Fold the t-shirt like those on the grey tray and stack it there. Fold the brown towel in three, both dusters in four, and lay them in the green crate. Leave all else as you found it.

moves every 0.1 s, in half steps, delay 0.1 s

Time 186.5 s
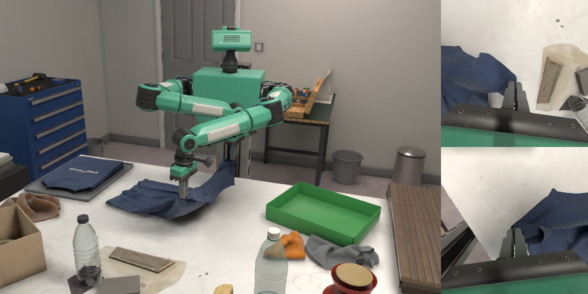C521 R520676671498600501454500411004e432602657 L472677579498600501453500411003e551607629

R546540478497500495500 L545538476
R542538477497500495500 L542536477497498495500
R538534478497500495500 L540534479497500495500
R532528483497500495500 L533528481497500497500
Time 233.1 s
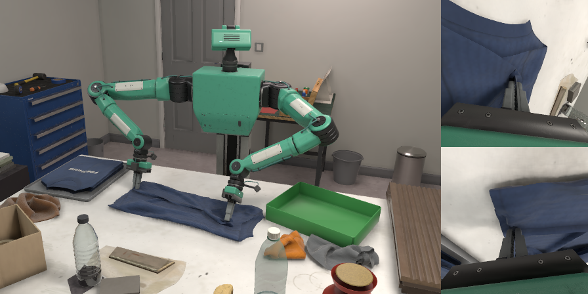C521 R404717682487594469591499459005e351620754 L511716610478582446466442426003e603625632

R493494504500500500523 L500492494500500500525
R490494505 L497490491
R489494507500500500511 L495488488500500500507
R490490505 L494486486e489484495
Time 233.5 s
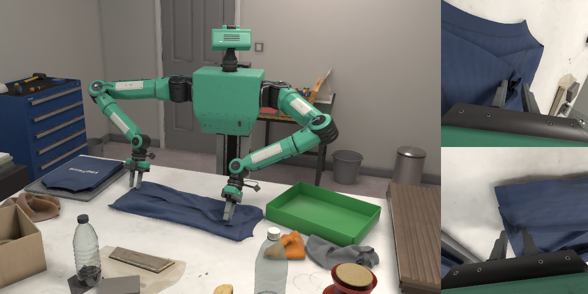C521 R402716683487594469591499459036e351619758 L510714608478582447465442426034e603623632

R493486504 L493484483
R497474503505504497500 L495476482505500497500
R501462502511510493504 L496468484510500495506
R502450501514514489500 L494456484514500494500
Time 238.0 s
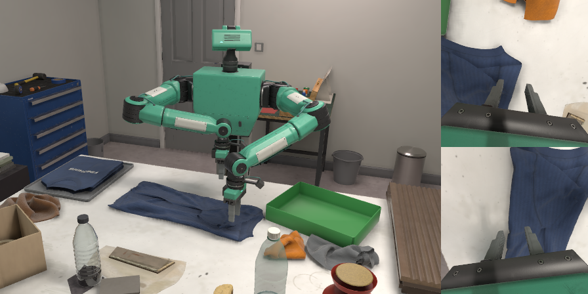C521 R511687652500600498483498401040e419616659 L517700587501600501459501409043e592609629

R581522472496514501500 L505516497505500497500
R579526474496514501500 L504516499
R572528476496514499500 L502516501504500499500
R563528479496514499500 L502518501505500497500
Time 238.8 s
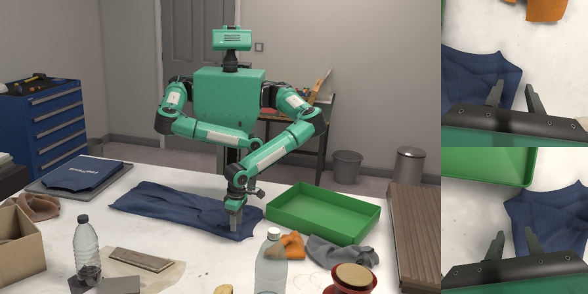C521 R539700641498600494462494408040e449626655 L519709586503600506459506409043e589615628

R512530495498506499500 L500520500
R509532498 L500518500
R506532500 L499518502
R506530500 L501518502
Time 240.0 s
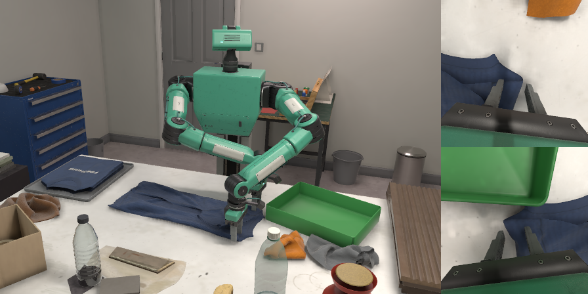C521 R543717640498600494459493409040e455635657 L519719585503600506459506409043e587621628

hold
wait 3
R497498503 L497496503
R495498503 L495496503
hold
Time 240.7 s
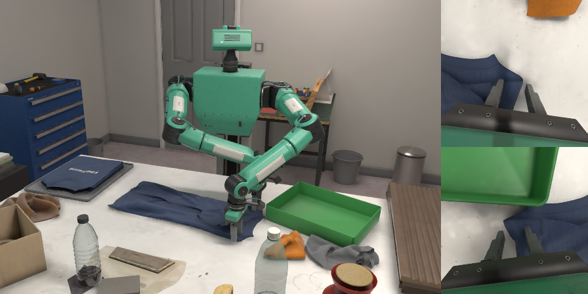C521 R543717640498600494459493409040e455635656 L519719585503600506459506409043e587621628

hold
hold
L499500504
R499502502 L499502504
R499506502 L499504502
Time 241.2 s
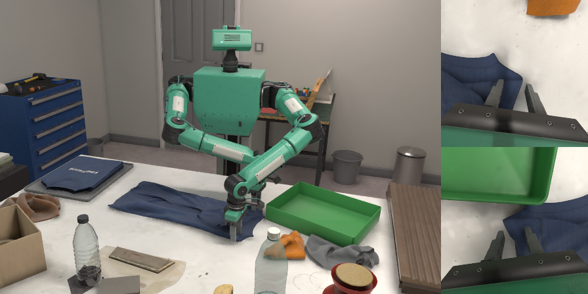C521 R542717640498600494459493409040e455635657 L519719585503600506459506409043e587622628

R498506501 L499506502
R498506501 L499506502
R499506502 L499506502
R499504502 L499504502
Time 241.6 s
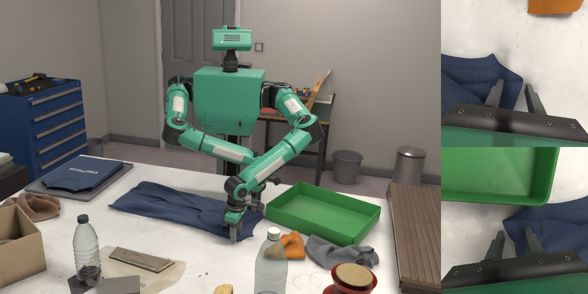C521 R542719640498600494459493409040e455636657 L519721585503600506459506409043e587623628

R498504501 L499504504
R498506501 L499506504
R499506502 L499506502
R499504502 L499508502
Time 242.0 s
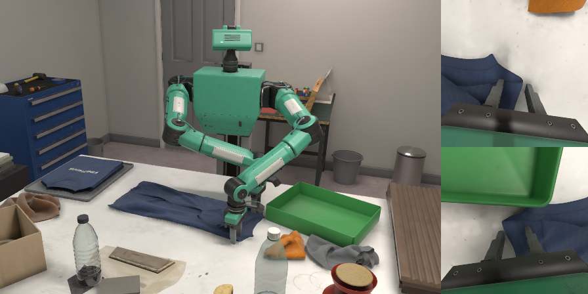C521 R542720640498600494459493409040e455637657 L519722585503600506459506409043e586623628

R498506501
R498506501500500500497 L501506504500500500493
R496508499 L502506507
R497506497500500500494 L502506507500500500493
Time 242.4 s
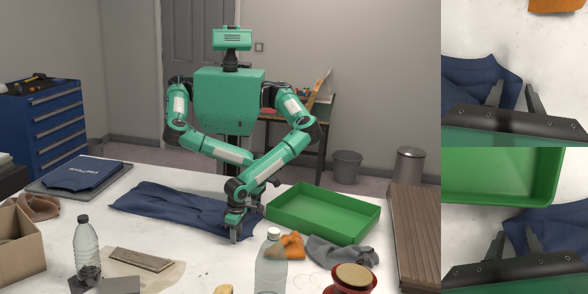C521 R542721639498600493459493409037e456637657 L519722586503600506459507409037e586624628

R495506496 L502506507
R497506497502500499494 L502506507498500499494
R495504496 L503506509
R495506496502500501495 L502506509500500500495
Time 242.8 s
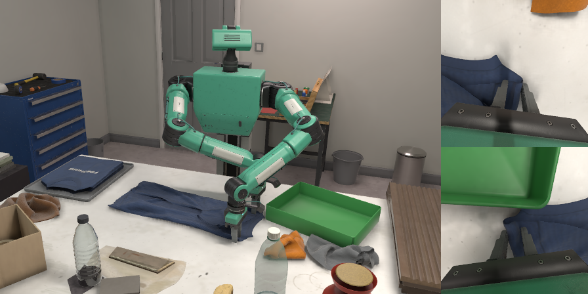C521 R542720638498600493459493409026e455637657 L519722587503600506459507409026e587623628

R495506494 L502506509
R495504496500500500494 L502506509500500500494
R495504494 L503506509
R495506496501500498495 L504506507498500499495
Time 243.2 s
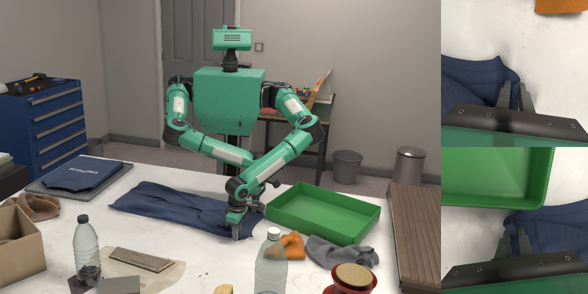C521 R541720637498600493460493409015e455637657 L520722588503600506459507409015e588623628

R495506496 L503506509
R495504496502500501496 L502506507500500500496
R493504494 L504506507
R495506496 L504506507
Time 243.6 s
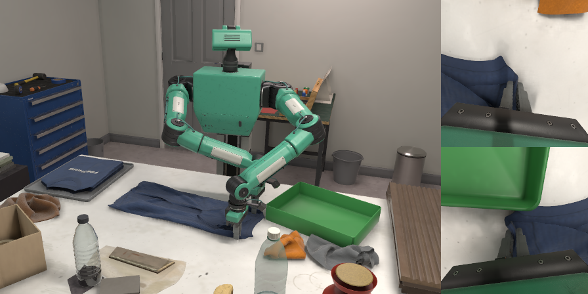C521 R541720636498600494460493409007e455637657 L520722589502600506459506409007e590623628

R493506496 L503506509
hold
L502506507501500498500
R496504499
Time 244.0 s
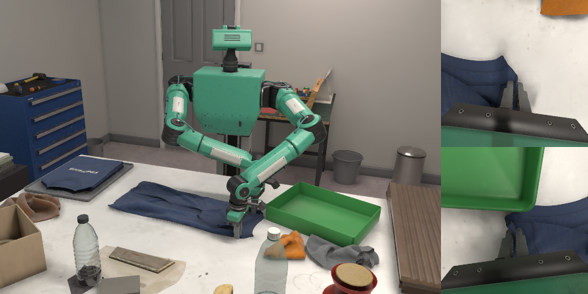C521 R541720636498600494460494409007e454637657 L521722590502600506459506409007e590623629

hold
R496506499
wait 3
R496504501 L499504504
R493498502501500498500 L496496505496500499500
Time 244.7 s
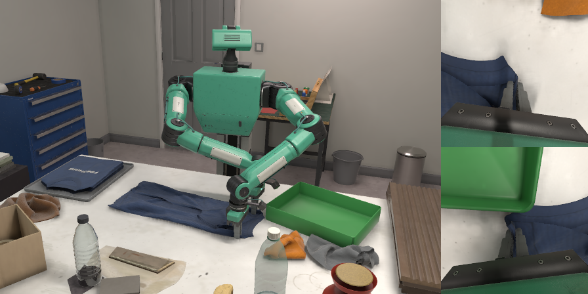C521 R541720635498600494460494409007e454637657 L521722590503600506459506409007e590623629

R491488503504500495500 L494486507494500498500
R488474505507500492500 L489472509490500499500
R485462508507500492500 L482460511488500498500
R480456513502500492495 L475452513490500497500
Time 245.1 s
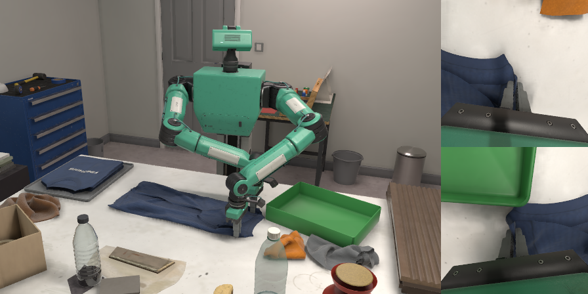C521 R539717636502600497460498409006e448636657 L519718591503600500459501409006e591618628

R475454515498500491500 L471450514495500494500
R468450516498500493500 L466448517498500493500
R461450518498500493500 L461450520498500493500
R458450521498500493500 L458450521497500495500
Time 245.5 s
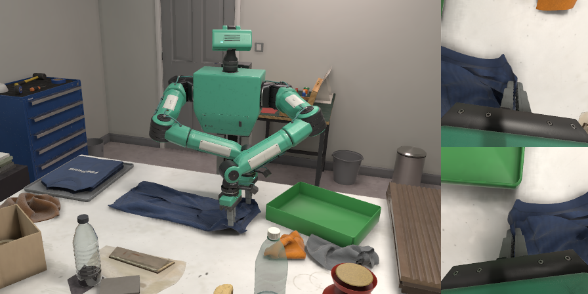C521 R533706639508600496460500409004e437630656 L513707594507600496459500409006e586611628

R454452522498500493500 L456450522497500495500
R454452522498500493500 L453450524498500493500
R453452524496500493500 L455454524498500493500e452474498
R451452523496500493500 L453452524497500495500e452470500
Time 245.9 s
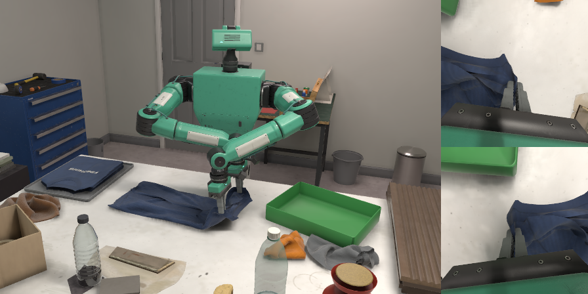C521 R523696643514599494460500408004e422625659 L503697598512599495459500409006e577605627

R451452523498500493500 L453452524497500495500
R453452524498500493500 L455450524498500493500
R454450522498500493500 L455450524498500493500
R454448522498500493500 L453448524497500495500
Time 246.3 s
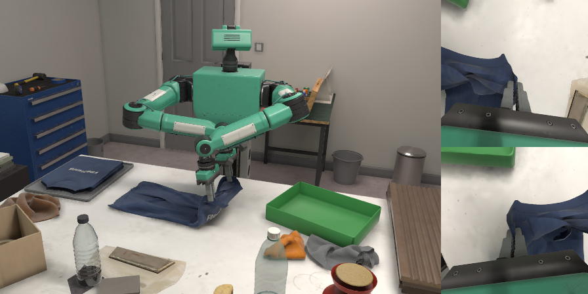C521 R512685648520598491460500409004e408619664 L493686603516598493459500409006e568598628

R456450522498500493500 L456448522497500495500
R456448522498500493500 L456448522497500495500
R456448522498500493500 L456448522497502495500
R456448522498500493500 L456446522497500495500
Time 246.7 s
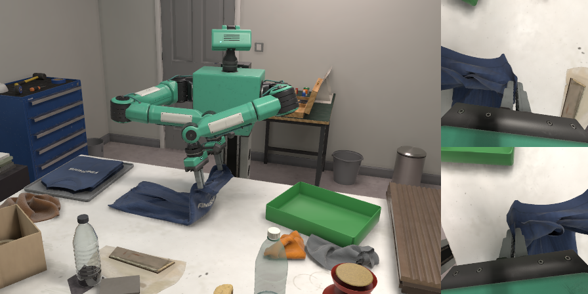C521 R502674652525596489460500408004e394615671 L482675608520598491459499409006e558592630

R456448522497500495500 L455448524497500495500
R456448522497500495500e445474544 L458448523497500495500
R458450521498500493500e451476546 L460450521498500493500
R463452518498500493500 L461452520497500495500
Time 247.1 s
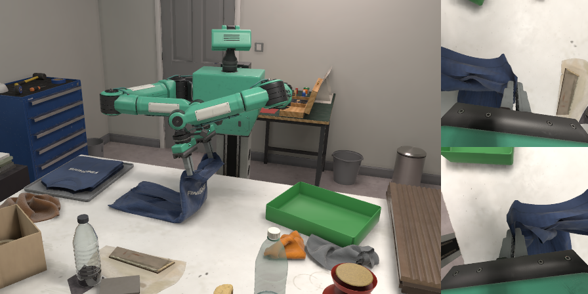C521 R492662657530595487460500409004e382609681 L472663612524596489459500409006e547587634

R466458517497500495500 L463456518497500495500
R470464516497500495500 L472464517
R475468513 L477468514499500498500
R483476509501500498500 L482474511
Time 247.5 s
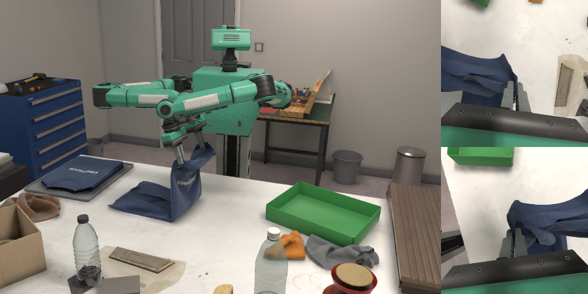C521 R483653660534593485460500408004e374607690 L464654616528595487459500409006e539584637

R489484507501500498500 L489482507
R496490505 L496492505
L501496502
hold
